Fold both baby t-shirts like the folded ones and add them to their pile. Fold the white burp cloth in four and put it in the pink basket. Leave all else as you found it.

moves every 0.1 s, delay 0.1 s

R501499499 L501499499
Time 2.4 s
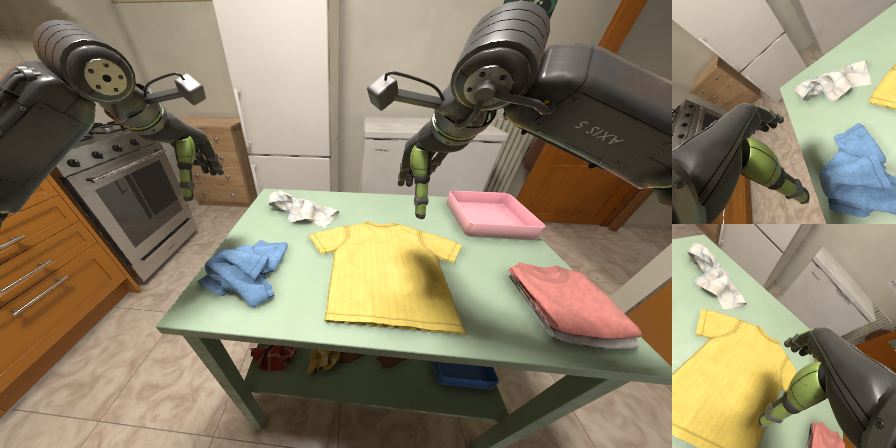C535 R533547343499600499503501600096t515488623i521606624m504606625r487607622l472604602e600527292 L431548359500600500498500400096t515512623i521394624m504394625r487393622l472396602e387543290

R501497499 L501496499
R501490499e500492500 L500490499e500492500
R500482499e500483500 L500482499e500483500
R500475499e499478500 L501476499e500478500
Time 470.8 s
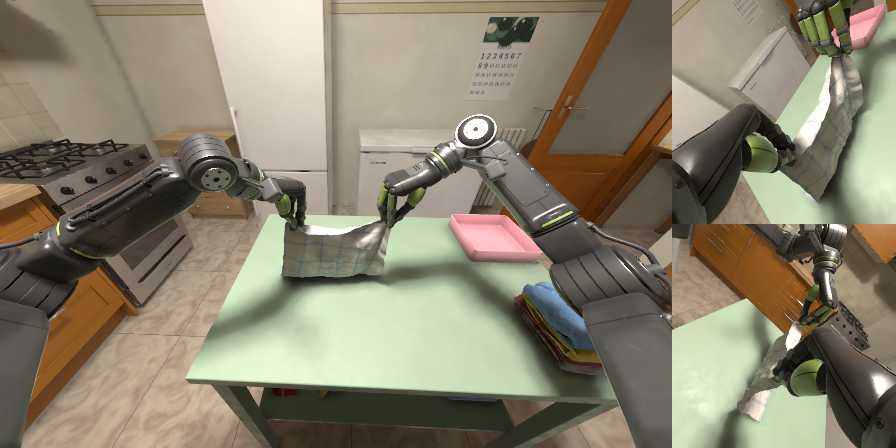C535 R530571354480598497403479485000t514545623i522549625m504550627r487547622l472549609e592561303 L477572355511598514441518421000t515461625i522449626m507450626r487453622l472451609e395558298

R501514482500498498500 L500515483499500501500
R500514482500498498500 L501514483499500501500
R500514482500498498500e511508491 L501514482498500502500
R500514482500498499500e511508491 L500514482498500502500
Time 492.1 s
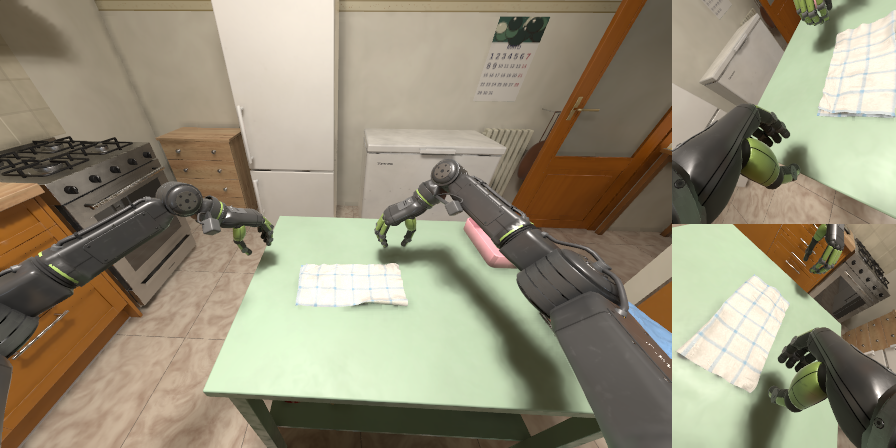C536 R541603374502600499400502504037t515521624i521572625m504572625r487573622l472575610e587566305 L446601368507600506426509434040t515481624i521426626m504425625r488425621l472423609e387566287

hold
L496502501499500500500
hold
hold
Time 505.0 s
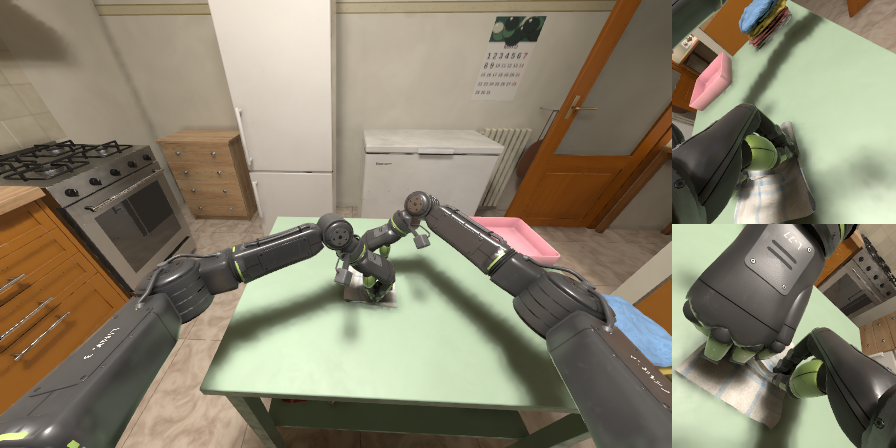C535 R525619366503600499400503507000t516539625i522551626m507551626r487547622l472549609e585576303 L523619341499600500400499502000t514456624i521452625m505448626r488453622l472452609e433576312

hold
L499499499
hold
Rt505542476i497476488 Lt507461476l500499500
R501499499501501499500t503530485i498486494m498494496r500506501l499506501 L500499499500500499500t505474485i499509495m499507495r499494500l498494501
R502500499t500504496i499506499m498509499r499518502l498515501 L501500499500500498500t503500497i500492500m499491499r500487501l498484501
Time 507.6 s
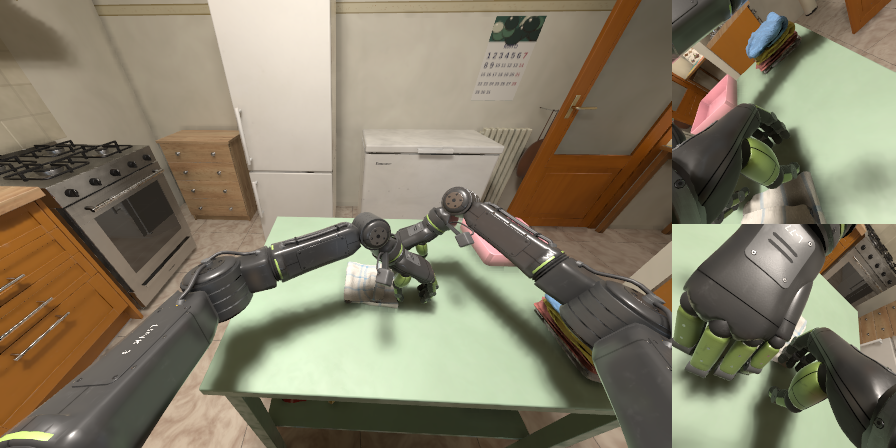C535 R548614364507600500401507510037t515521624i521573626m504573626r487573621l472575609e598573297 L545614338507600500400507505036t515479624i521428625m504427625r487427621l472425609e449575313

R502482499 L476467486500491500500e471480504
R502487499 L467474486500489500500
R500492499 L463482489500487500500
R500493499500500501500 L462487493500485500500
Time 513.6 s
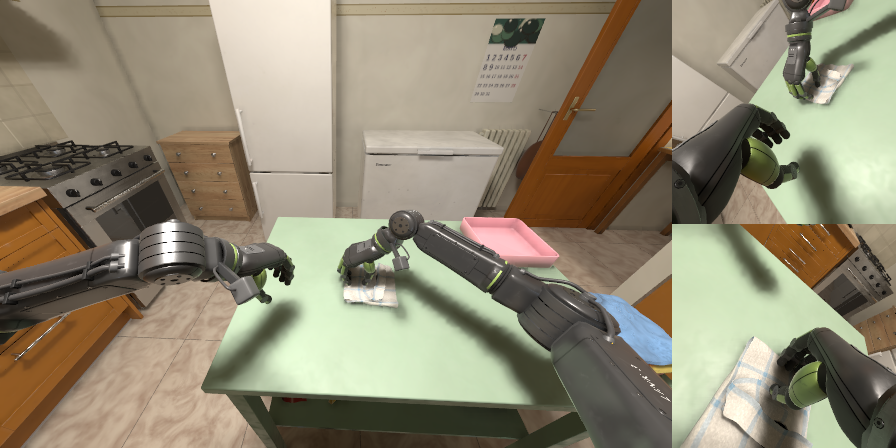C535 R513623357501600501401501512028t515525625i521567625m504567625r487569621l473571609e588580302 L468593328505600507445509417036t515479624i521428625m504427625r487427621l472425609e380562283

Ri500502501
R501505498t500502499
R501504498
hold
Ri500503501
Rt500501500
R502503499
hold
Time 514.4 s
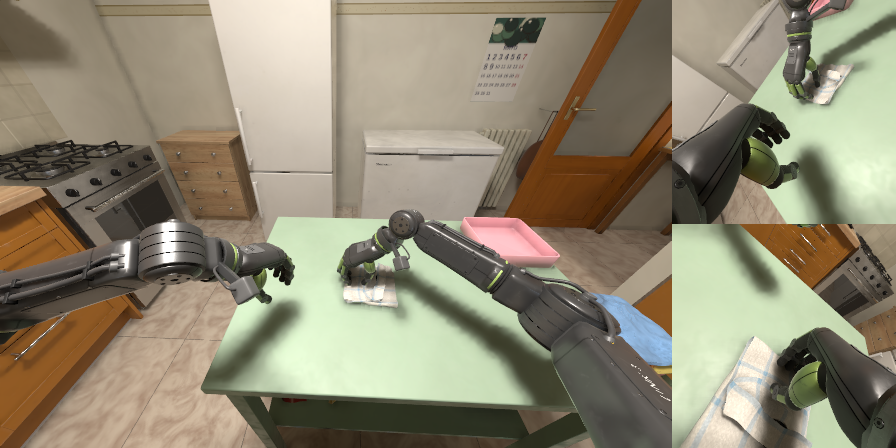C535 R513622356501600500401501512026t515526624i521567626m504568625r487569621l473571609e588580301 L468593328505600507445509417036t515479624i521428625m504427625r487427621l472425609e380562283

Ri501503500
Ri501503500
Ri501504500
R501503498t500500501m501501501
Rt500504500i500497500m500496500r500496500l500495500
Rm500495500
Rt500505500m500495500r500496500
R501504498i500496500m500495500r500496500l500496500
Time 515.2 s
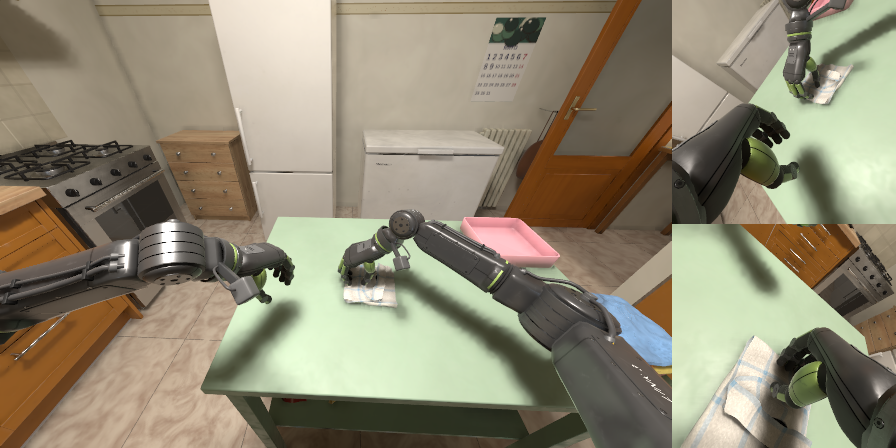C535 R513622356501600500401501512023t515528624i521566625m504566625r487566621l473567609e588580301 L468593328505600507445509417036t515479624i521428625m504427625r487427621l472425609e380562283

Rt500504500m500494500r500496500l500496500
Rt500506500i500496501r500495500l500496500
Ri500496500m500494499r500495500l500496500
R502504499t500507499i500495500m500493499r500495500l500496500
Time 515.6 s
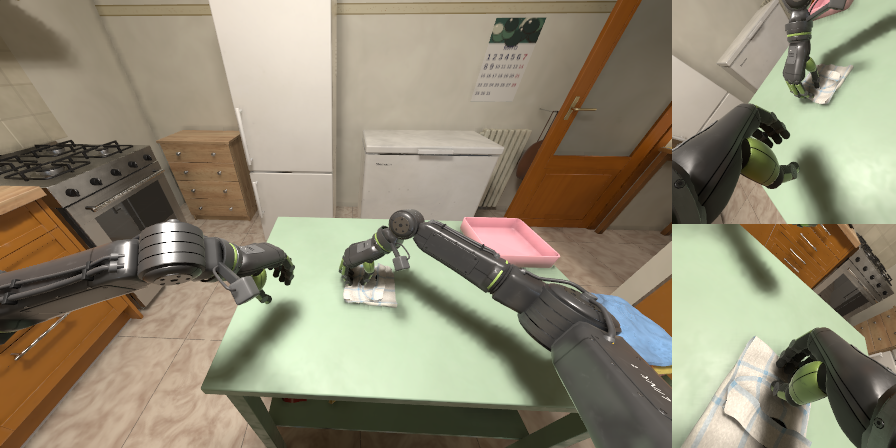C535 R513622356501600500401501512018t515530625i521563625m504562626r487561621l473563609e588580301 L468593328505600507445509417036t515479624i521428625m504427625r487427621l472425609e380562283

Rt500508499i500493499m500494499r500495500l500496500
R502504498i500498499m500495500r500495500l500495500
Rt500505500m500495500r500495500l500495500
Rt500505500m500495500r500495500l500495500
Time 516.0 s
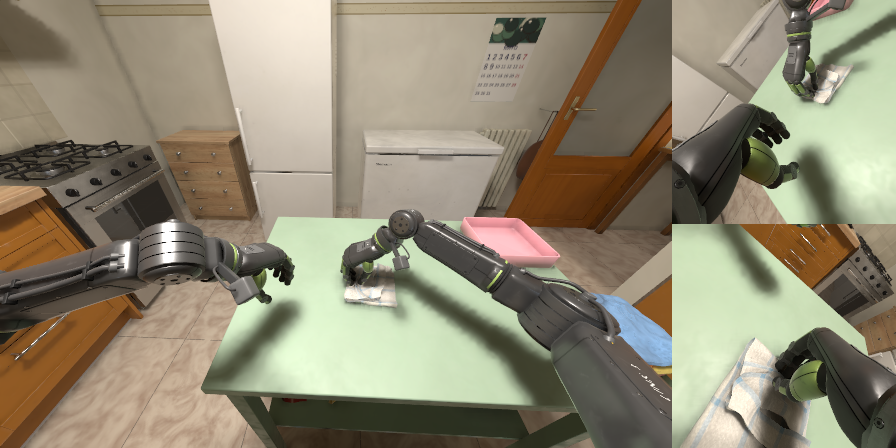C535 R513622356501600500401501512006t515537625i521560626m504554625r487555621l472558609e588580301 L468593328505600507445509417036t515479624i521428625m504427625r487427621l472425609e380562283

Rt500505500m500495500r500495500l500495500
Rt500507500i499500500m500494500r500495500l500495500
Rt501510497i500496499m500497498r501500500l500499500
Rt503526489i499488496m501492495r500501500
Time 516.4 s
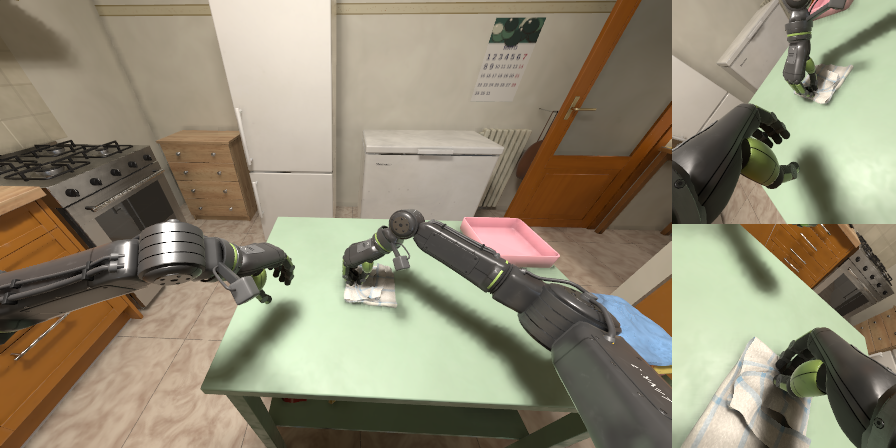C535 R513622356501600500401501512002t515539626i521561625m504551627r487549622l472551609e588580301 L468593328505600507445509417036t515479624i521428625m504427625r487427621l472425609e380562283

Rt505539478i499480492m502487492r500501500l501500500
Rt506541475i499480491m502485492l500499500
Rl500499500
Rt505537477
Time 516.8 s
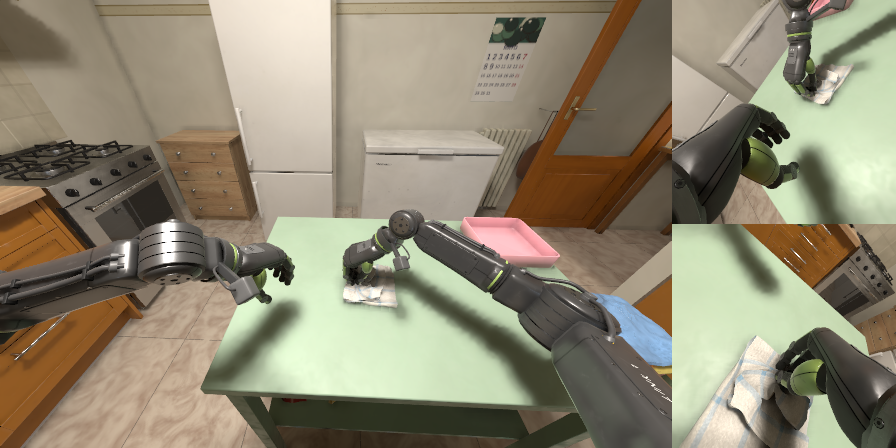C535 R513622356501600500401501512000t515546623i521559624m502549625r487549622l473551609e588580301 L468593328505600507445509417036t515479624i521428625m504427625r487427621l472425609e380562283

Rt505536477m503489494
hold
hold
R501504498
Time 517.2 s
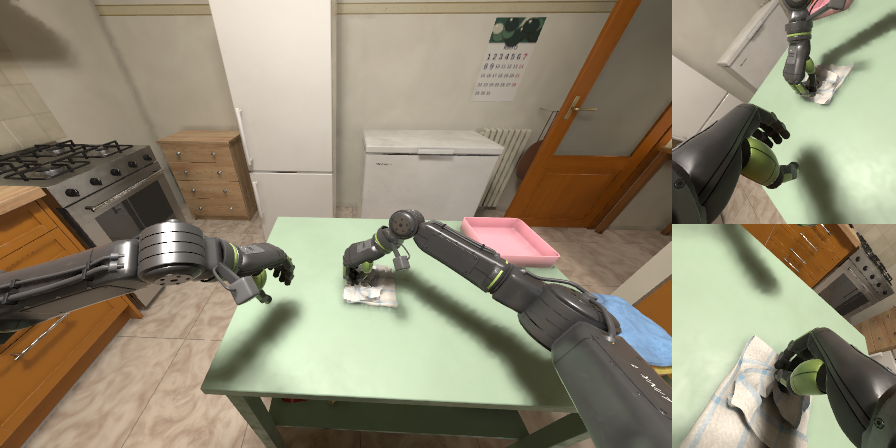C535 R513622356501600500401501512000t517546623i523559625m505549626r487549622l472551609e588580301 L468593327505600507445509417036t515479624i521428625m504427625r487427621l472425609e380562283

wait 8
R501500498
R501495498
R501488498
R502482498
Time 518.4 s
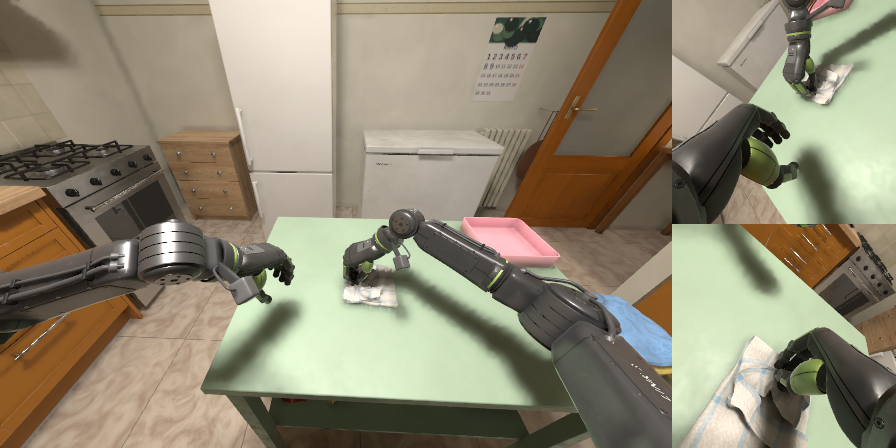C535 R513622356501600500401502512000t518546623i523559625m505549626r487549622l472551609e588580301 L468593327505600507445509417036t515479624i521428625m504427625r487427621l472425609e380562283

R503479498500500500500
R504479498
R506480499
R508482499
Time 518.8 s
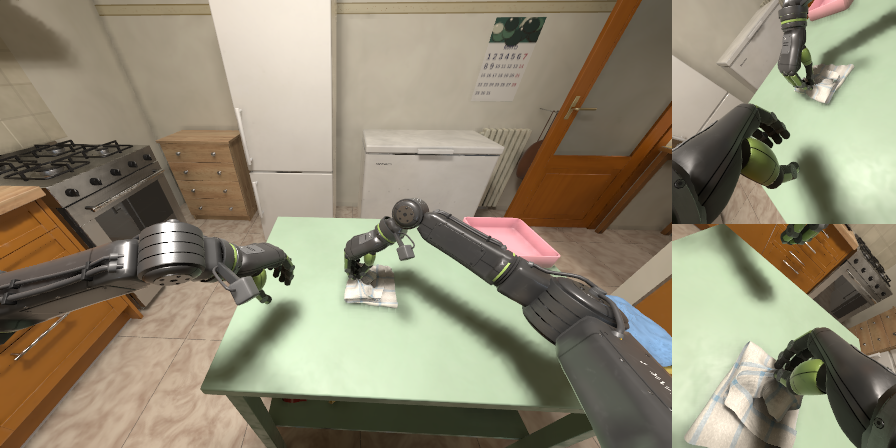C535 R514614355502600500401502512000t518546623i523559625m505549626r487549622l472551609e589577302 L468593327505600507445509417036t515479624i521428625m504427625r487427621l472425609e380562283

R507486498
R505489498
hold
hold
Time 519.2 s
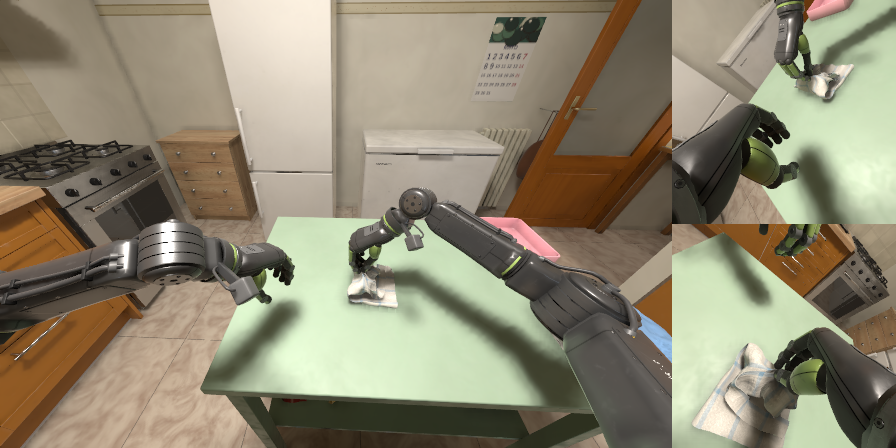C535 R517608355502600500401502512000t518546623i523559625m505549626r487549622l472551609e591574302 L468593327505600507445509417036t515479624i521428625m504427625r487427621l472425609e380562282

hold
R501499499
R500499499
R498502500
R496505500
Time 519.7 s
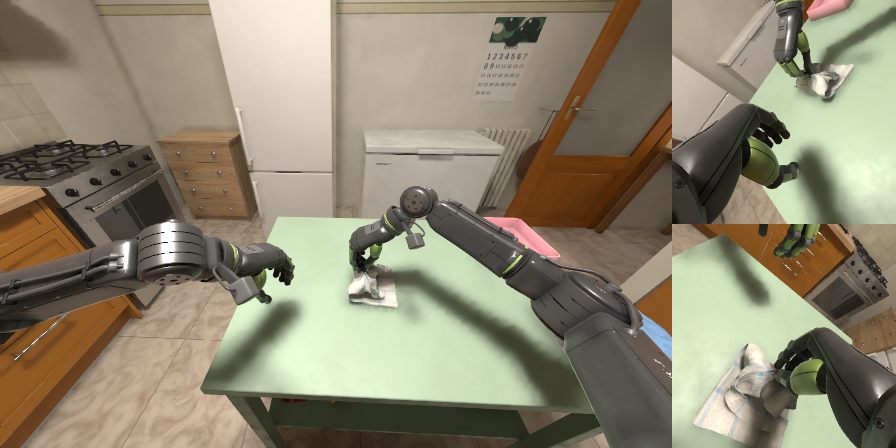C535 R517608355502600500401502512000t518546623i523559625m505549626r487549622l472551609e591574302 L468593327505600507445509417036t515479624i521428625m504427625r487427621l472425609e380562282

R493509500
R492512501
R493514500
R495516499
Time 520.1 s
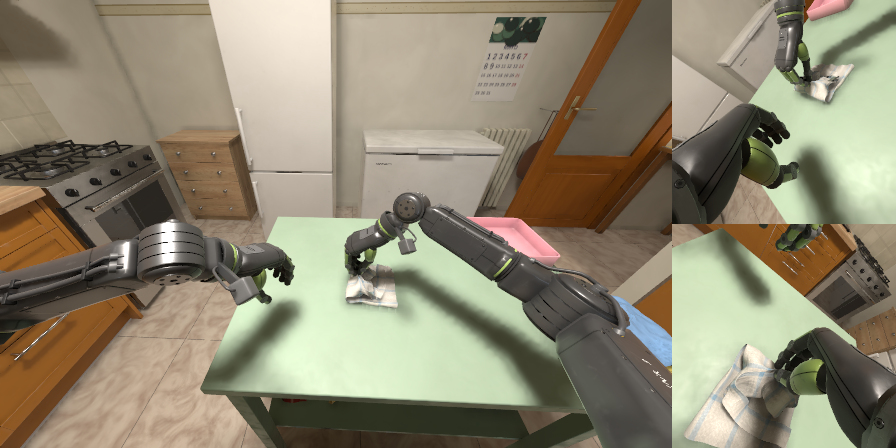C535 R514613356502600499401502512000t518546623i523559625m505549626r487549622l472551609e589576302 L468593327505600507445509417036t515479624i521428625m504427625r487427621l472425609e380562282

R496516499
R498516499
R499513499
R500509499
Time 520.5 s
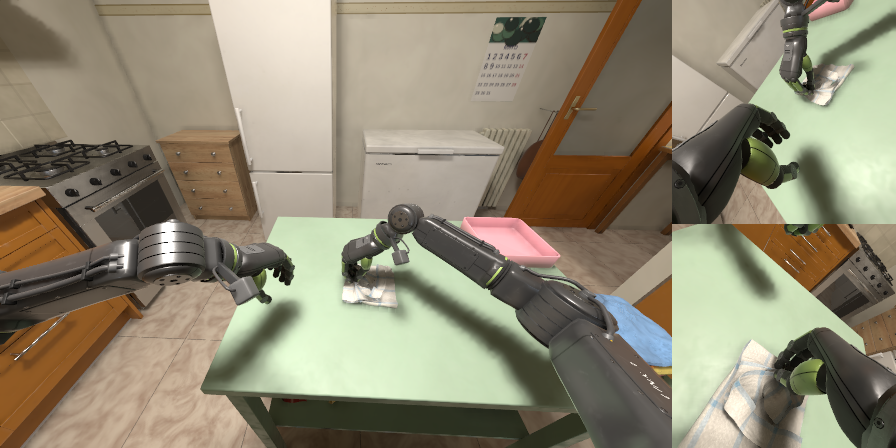C535 R512620356502600499401502512000t518546623i523559625m505549626r487549622l472551609e587579302 L468593327505600507445509417036t515479624i521428625m504427625r487427621l472425609e380562282

R500504499
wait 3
Rt503532481i497482493m500491494r500502500l500502500
Rt500512493i497493497m499502498r500509501l498509501
R500499500t498487500i498506500m498512500r500517501l499517501
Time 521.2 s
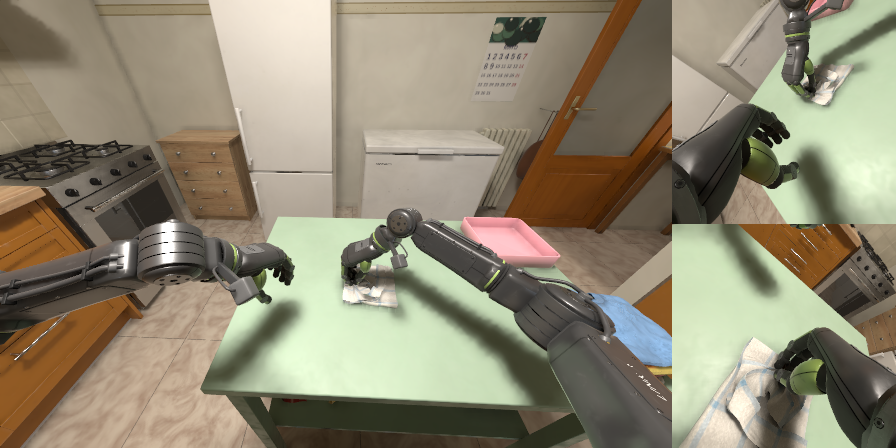C535 R512622356502600500401502512000t518546623i523559625m506550626r487549622l472551609e587581302 L468593327505600507445509417036t515479624i521428625m504427625r487427621l472425609e380562282

Rt496477501i499509500m498516500r500519501l501518500
R499499499t496474502i500510501m499516500r500512499l501512499
Rt498485502i500507501m500511500r500506499l501506499
Ri500502500m500505500
